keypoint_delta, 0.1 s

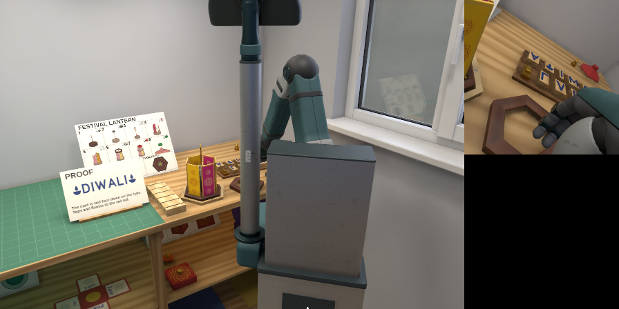R 77 651 1386, -10 99 1, -18 -2 98, 38, tips 15 21 124, 21 73 125, 4 73 126. Base. Camera 729, -1 37 93, 100 1 0

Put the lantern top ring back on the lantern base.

R496507504t500500500i500500500m500500500 B500500500
